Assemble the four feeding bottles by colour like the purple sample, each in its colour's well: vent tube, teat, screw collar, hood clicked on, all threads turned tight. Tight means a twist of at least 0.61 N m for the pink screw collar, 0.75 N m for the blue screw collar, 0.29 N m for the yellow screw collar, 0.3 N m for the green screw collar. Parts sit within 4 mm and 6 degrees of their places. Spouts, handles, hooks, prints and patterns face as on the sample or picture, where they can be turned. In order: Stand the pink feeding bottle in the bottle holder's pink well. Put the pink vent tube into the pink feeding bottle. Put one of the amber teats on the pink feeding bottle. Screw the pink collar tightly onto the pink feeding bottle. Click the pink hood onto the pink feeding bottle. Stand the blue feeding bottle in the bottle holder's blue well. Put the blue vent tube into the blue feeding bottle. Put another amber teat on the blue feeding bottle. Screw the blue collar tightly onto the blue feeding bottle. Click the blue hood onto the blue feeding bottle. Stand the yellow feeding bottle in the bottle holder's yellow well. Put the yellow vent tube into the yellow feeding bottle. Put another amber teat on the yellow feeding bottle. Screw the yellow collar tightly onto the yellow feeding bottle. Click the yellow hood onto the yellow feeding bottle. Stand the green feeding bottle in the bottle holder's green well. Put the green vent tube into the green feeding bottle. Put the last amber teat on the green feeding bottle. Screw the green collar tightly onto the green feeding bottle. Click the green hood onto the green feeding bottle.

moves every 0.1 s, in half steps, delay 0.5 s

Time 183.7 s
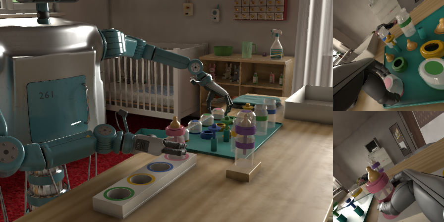C514 R505604541575526560562500422048t515516624i521577625m504579626e392594495 L557613673500600500401500516052t515489625i521422625m504422626e465543679

L500482498t501473495i499519496m500511498
L496464490m501512498
L491448478500504500500m501511498
L483438456500512500500
L473436435500520500500e476482505
R500500498500498500500 L468442417500528500500
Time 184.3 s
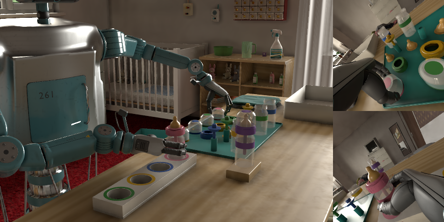C514 R505604541575526560562500422048t515516624i521578626m505579626e392594495 L557613672500600500401500516047t516486624i521424625m504423625e465542679

R500500498500496500500 L464452409500534500500
R500500498500494500500 L464460405500538500500
R500500498500494500500 L462466405498538500500
R500500498500494500500 L462470403498538502500e504498500
R500500498500494500500 L462470403500538502500e512500498
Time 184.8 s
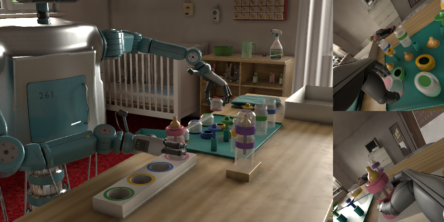C514 R505604541575526560562500422048t515515624i521577626m505579626e392594495 L553599664500600500403500524046t515486624i521425625m504424626e460537680

R500500498500494500500 L464470403500538500500
R500500498500494500500 L462470403498538500500
L462470403498536502500
R500500498498496500500 L462470405500536502500e540498493
L464470405500538500500e548502489
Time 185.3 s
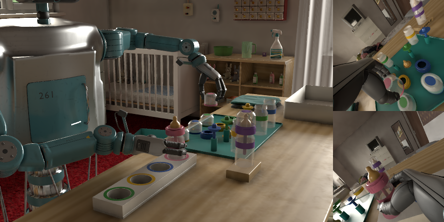C514 R505604541573525564566500425048t515515624i521577626m505579626e392593493 L543589639500600501416500554046t515486624i521425625m504424626e458533681

L464468403498538500500e556504485
L462470403498538502500
L462470403500538502500
L462470405500538500500
L462470403500538500500
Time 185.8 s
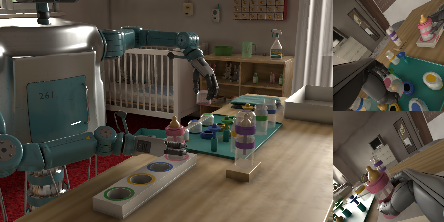C514 R505604541570526567569500428048t515515624i521577626m505579626e393591491 L533580613500600501439499579046t515486624i521425625m504424626e465532679

L462470403498536500500
L462470403498536502500
L462470405500538502500
L464472405500538500500
L464478403498536500500
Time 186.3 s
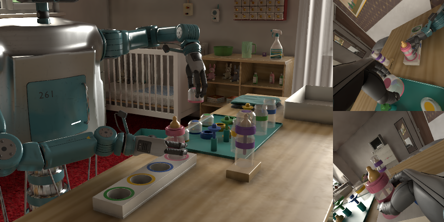C514 R505604541569526567570500428048t515515624i521577626m505579626e393591491 L523572588500600501470499595046t515486624i521425625m504424626e483531673

L462486403498536500500
L464506411500532500500
L470536423500522500500
L479554446498512500500e523508453
L489554474e508508482
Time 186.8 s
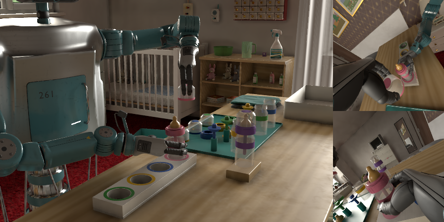C514 R505604541569526567570500428048t515515624i521577626m505579626e393591491 L513564562500600501504499600046t515486624i521425625m504424626e506530655

L496544492e500508498
R500500500500500500500 L500532500500500500500
L500518502
hold
L500502500
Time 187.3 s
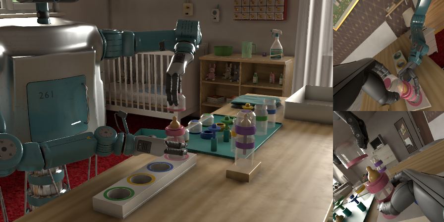C514 R505604541569526567570500428048t515515624i521577626m505579626e393591490 L505569541500600501528499596046t515486624i521425625m504424626e519531634

hold
hold
hold
L498512500t504459488i500525493m500514495
L498524502t505453484i499529491m500517495
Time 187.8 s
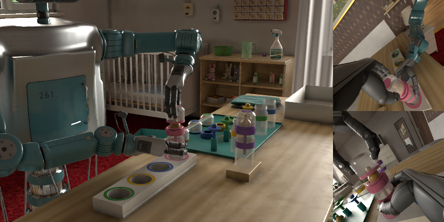C514 R505604541569526567570500428048t515515624i521577626m505579626e393591491 L504576540500600501528499596048t515487624i521425625m504424626e519533633

L498526502t505451483i499531490m500518494
L498522500
L500520500
L500518500
L500522500
L500528500
